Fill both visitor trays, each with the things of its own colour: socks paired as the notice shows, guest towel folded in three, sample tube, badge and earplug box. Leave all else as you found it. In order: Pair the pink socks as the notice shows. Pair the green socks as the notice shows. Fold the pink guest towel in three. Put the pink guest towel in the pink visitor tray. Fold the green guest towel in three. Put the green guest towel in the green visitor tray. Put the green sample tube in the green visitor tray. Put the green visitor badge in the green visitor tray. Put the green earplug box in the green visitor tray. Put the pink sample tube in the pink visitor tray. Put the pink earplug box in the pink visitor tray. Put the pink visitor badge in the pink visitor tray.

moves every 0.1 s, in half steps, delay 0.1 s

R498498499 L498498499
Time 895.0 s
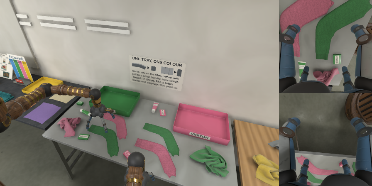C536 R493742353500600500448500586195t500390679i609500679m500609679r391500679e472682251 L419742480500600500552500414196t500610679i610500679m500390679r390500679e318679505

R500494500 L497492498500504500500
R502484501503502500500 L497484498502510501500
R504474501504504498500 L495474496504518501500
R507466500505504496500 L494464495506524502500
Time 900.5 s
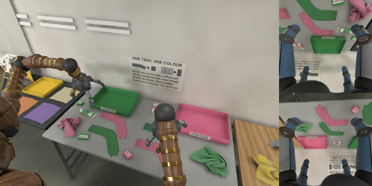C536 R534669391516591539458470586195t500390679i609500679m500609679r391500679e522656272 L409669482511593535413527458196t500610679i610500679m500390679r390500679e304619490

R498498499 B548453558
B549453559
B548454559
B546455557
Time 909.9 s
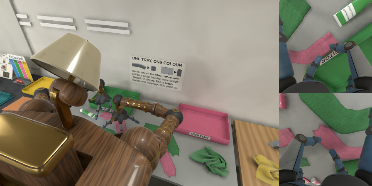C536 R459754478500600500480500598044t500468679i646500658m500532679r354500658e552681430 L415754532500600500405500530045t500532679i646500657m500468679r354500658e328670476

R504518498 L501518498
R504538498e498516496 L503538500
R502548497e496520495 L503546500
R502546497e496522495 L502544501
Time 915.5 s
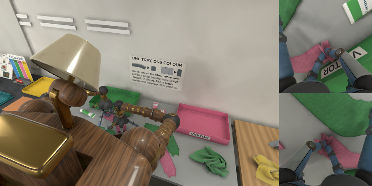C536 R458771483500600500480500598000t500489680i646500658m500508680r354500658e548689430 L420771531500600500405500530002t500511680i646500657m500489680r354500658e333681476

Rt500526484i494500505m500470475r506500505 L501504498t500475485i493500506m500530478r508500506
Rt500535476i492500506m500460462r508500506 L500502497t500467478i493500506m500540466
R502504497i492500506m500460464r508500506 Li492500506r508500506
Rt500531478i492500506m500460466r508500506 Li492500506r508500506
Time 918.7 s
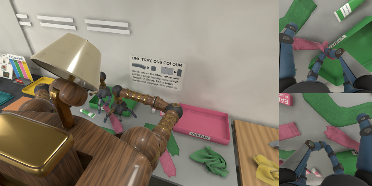C536 R458737482500600500480500598000t500491678i625500672m501508678r375500672e551672433 L421737531500600500405500530000t500509680i615500677m500490679r384500677e330663478

Ri504500498r496500498
R499504502t500493501i505500496m500507501r495500496
R498510503501498498500t500477502i511500492m500524502r489500492
R494516505501496498500t500470501i514500490m500532502r486500490
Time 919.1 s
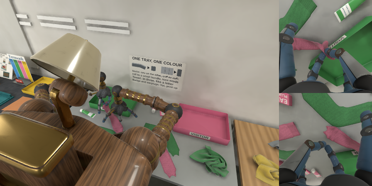C536 R458737483500600500480500598002t500488678i632500668m501510678r368500668e550673434 L421737531500600500405500530000t500509680i615500677m500490679r384500677e330663478

R491518509500494500500t500477500m500530501
R491522513500494500500t500485499i507500494m500518500r493500494
R489524515500494500500t500494500i502500498
R489524512500494500500i502500498m499502500
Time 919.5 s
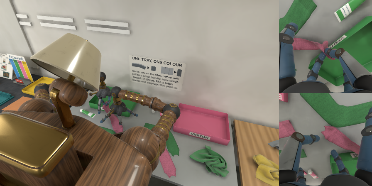C536 R456742486501600500476500597062t500459679i644500659m501541679r356500659e547674435 L421737531500600500405500530000t500509680i615500677m500490679r384500677e330663478

R491524513502494501500i504500496r496500496
R489524515502492501500i504500496e483506507
R488524513500492500500t500501500m500499500r495500496
R489524512500494500500
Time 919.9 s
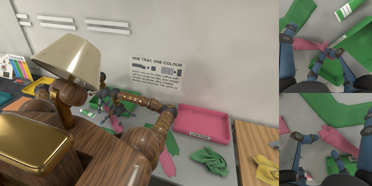C536 R453748490500600500470501596065t500458679i643500660m500542679r357500660e543676436 L421737531500600500405500530000t500509680i615500677m500490679r384500677e330663478

R491526513503496500500i503500497m500499500
R491526513503496500500t500501500m500499500r499500499
R490526510502496501500i503500497
R494526508502496501500i505500496
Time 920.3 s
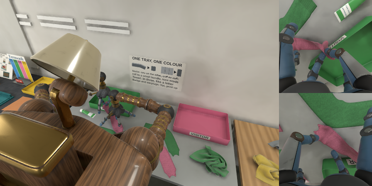C536 R451754493501600500467501594062t500459679i643500661m500541679r354500657e539679438 L421737531500600500405500530000t500509680i615500677m500490679r384500677e330663478

R496528505500496500500
R496530502i504500497e486510502
R497530500502498501500i501500499
R500530500
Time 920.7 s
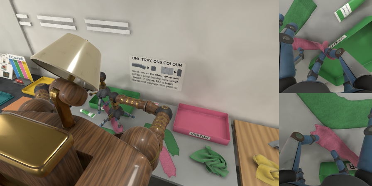C536 R449761495501600499465501594062t500459679i647500657m500541679r354500657e536682438 L421737531500600500405500530000t500509680i615500677m500490679r384500677e330663478

R504530498i499500501
R502526497i501500499
R501522496
R500516497i501500499
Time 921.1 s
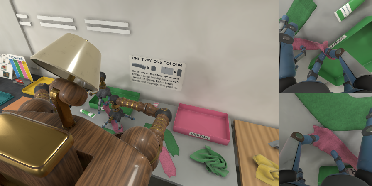C536 R449768495500600500464500593062t500459679i645500658m500541679r354500657e536685437 L421737531500600500405500530000t500509680i615500677m500490679r384500677e330663478

R501510498
R501504498
Ri502500498
hold
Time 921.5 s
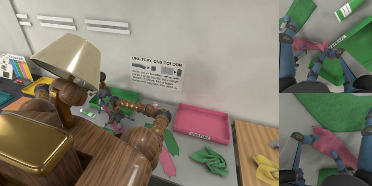C536 R449770495500600500464500593062t500459679i644500659m500541679r354500657e535687437 L421737531500600500405500530000t500509680i615500677m500490679r384500677e330663478

hold
R502500497
R502502497
R501504498
R500504497
R500504497
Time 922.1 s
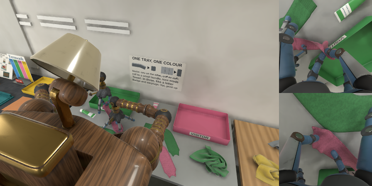C536 R450771495500600500464500593062t500459679i644500659m500541679r354500657e535687436 L421737531500600500405500530000t500509680i615500677m500490679r384500677e330663478

R501504498
R502506497
hold
Rm501501500 L501498498
hold
Rt500499500
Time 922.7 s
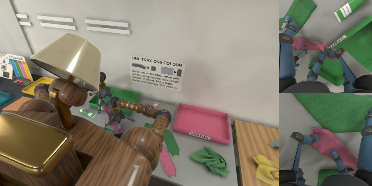C536 R450771495500600500464500593061t500460679i644500659m500540678r354500657e535688436 L420737531500600500405500530000t500509680i615500677m500490679r384500677e330663478

Rm501501501
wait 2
Rt500501500i501500499m500498500r501500501
Rt500505499i499500501m500493498r504500504
Rt500507498i494500505m500490497r507500506
Ri491500507r508500507
R500502497t500502500i491500507m500497500r510500508
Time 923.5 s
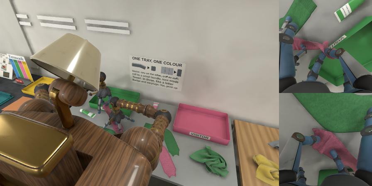C536 R450772495500600500464500593048t500465677i641500662m500533676r359500662e535688436 L420737531500600500405500530000t500509680i615500677m500490679r384500677e330663478

Rm500501501
Rt500498502i496500502m500503502r502500501
Ri500500499r498500498
Ri502500498m500503501r495500496
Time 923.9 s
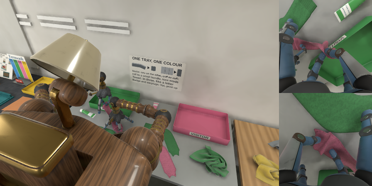C536 R449772495500600500464500593046t500467677i632500668m500532677r366500668e535688436 L421737531500600500405500530000t500509680i615500677m500490679r384500677e330663478

Rm500503501r498500499
Ri504500497r499500499
Ri504500497r499500499
Ri505500497m500502501r496500496
Ri504500497r496500497
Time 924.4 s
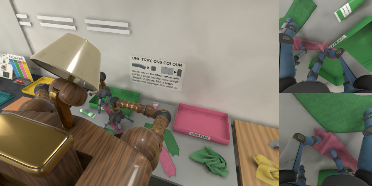C536 R449771495500600500464500593047t500466677i637500664m500534677r363500665e535688436 L420737531500600500405500530000t500509680i615500677m500490679r384500677e330663478

Ri503500498r497500497
Rt500498501i503500497m500503501r498500498
hold
Rr498500499
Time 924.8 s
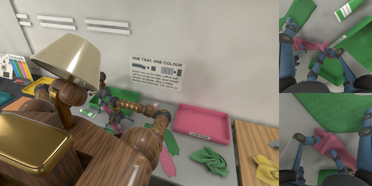C536 R449771495500600500464500593048t500466677i639500664m500534677r359500661e535688436 L420737531500600500405500530000t500509680i615500677m500490679r384500677e330663478

hold
Rr499500500
Rr500500499
Rr499500499
hold
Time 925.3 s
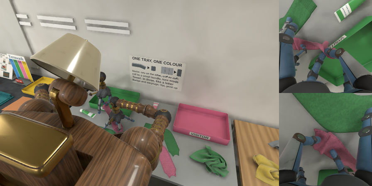C536 R449771495500600500464500593048t500466677i639500664m500535677r358500661e535688436 L420737531500600500405500530000t500509680i615500677m500490679r384500677e330663478

hold
Ri505500495
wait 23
Rt500499501m500500501
R501502498t500502499i505500496m500495499r499500499
R500502500t500507497i501500499m500489496r502500502
R499502502t500510496i497500502m500485494r506500505
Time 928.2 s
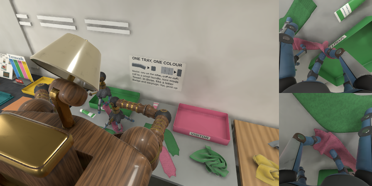C536 R449771495500600500464500593047t500466678i639500664m500534677r358500661e535688436 L420737531500600500405500530000t500509680i615500677m500490679r384500677e330663478

R499502502i492500506r508500506
R499500502t500505498i492500506r508500506
R499498502t500503500i492500506m500496499r507500505
R499500502t500503500i492500505m500497500r506500504
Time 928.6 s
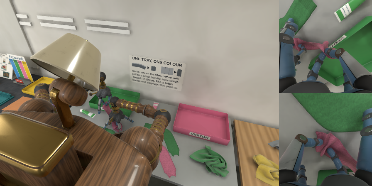C536 R449772496500600500464500593024t500476674i634500667m500520672r366500667e534688437 L420737531500600500405500530000t500509680i615500677m500490679r384500677e330663478

R499500502i494500504
R499500502t500503500m500497500r503500502
R500502503t500503500i496500502m500497500r503500502
R499502502i497500501m500497500r503500502
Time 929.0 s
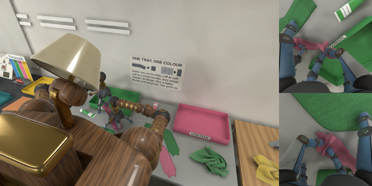C536 R449772497500600500464500593018t500479674i627500672m500517672r371500671e533688437 L420737531500600500405500530000t500509680i615500677m500490679r384500677e330663478

R499500502t500502500i498500501m500497499r502500501
R499502502t500502500i496500502m500497499
Rt500502500i495500502m500497499
R502502501i496500502r502500501
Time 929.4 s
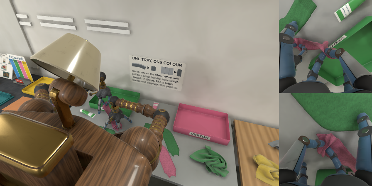C536 R448773498500600500464500593010t500483673i624500674m500514671r374500673e532688437 L420737531500600500405500530000t500509680i615500677m500490679r384500677e330663478

R500502503t500501501i496500502m500498500
R500502503501500498500t500501500i495500502m500498500r503500501
R500502503t500502500m500498500
Rt500502500m500497499r503500501
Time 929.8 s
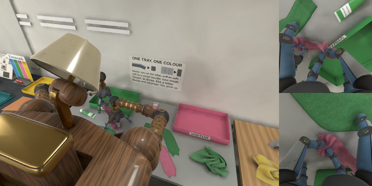C536 R448773499500600500464500593006t500485673i621499675m500511671r376500674e532688438 L421737531500600500405500530000t500509680i615500677m500490679r384500677e330663478

R502502501i495501502r504500502
Rt500502500m500497499r505500502
R501502498r505500502
Rt500502500m500496499
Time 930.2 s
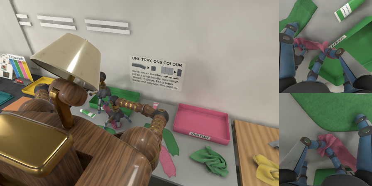C536 R448772499500600500464500593004t500487673i619499675m500510671r381500676e531688438 L420737531500600500405500530000t500509680i615500677m500490679r384500677e330663478

Rr502500501
hold
Rt500503499m500495498
hold
hold
Rt500503499
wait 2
R502492497t500504499m500494497
R504486495
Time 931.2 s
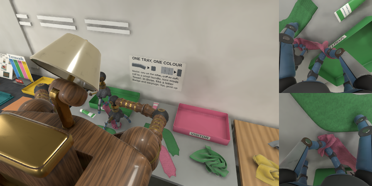C536 R448772499500600500464500593002t500488674i618500676m500510673r384500677e531688438 L420737531500600500405500530000t500509680i615500677m500490679r384500677e330663478

R504476495t500504498
R503466492t500505497m500493496
R503458492
R506456492500502500500
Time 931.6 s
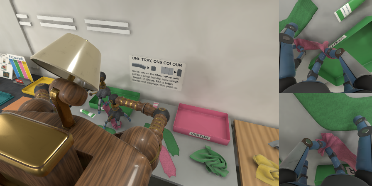C536 R448766498501600500464500593002t500488675i616500677m500510673r384500677e532686438 L420737531500600500405500530000t500509680i615500677m500490679r384500677e330663478

R507456490e506478505
R507458487500504500500e509476504
R509458487
R512458484500504500500
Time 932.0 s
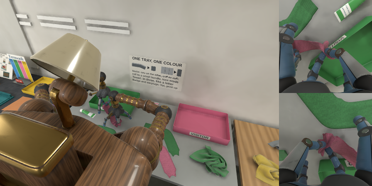C536 R449757497501600501466500594002t500488675i616500677m500510673r384500677e536681438 L420737531500600500405500530000t500509680i615500677m500490679r384500677e330663478

R514462481498506499500
R514464478498508499500
R514464478500508500500
R516462477500508500500
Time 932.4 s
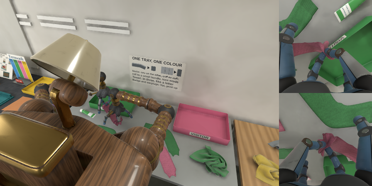C536 R452749493501600501471500596002t500488675i616500677m500510673r384500677e540678437 L420737531500600500405500530000t500509680i615500677m500490679r384500677e330663478

R516462477499508502500e518484496
R516464477498508499500
R514470481498508499500
R510474483500506500500
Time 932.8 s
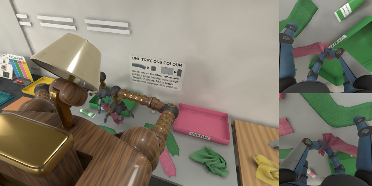C536 R455741488501600501477500597002t500488675i616500677m500510673r384500677e545675436 L421737531500600500405500530000t500509680i615500677m500490679r384500677e330663478

R509478487500504500500
R507484490
R505492494500502500500
hold
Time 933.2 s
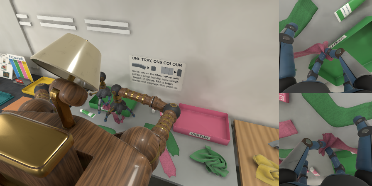C536 R457737486501600501480499598002t500488675i616500677m500510673r384500677e547674435 L420737531500600500405500530000t500509680i615500677m500490679r384500677e330663478

hold
hold
hold
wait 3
R511498491 L511498491
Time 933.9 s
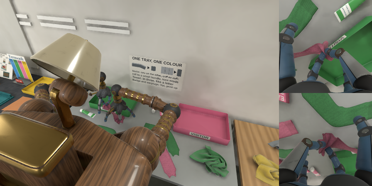C536 R457737486501600501480500598002t500488675i616500677m500510673r384500677e547674435 L420737531500600500405500530000t500509680i615500677m500490679r384500677e330663478

R525498483 L525498483
R539500477e534502480 L539498474
R548500471499500502500e543500474 L547498470
R553498467499498502500 L552498466
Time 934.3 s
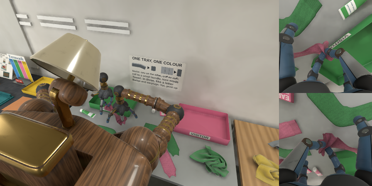C536 R463737482501600501480499598002t500488675i616500677m500510673r384500677e552674432 L427737527500600500405500530000t500509680i615500677m500490679r384500677e333664480

R557498465 L554498463
R559500463 L557498462e535504516
R557500465498500499500 L557500462500498500500e542500518
R557500465 L557500462e544504517
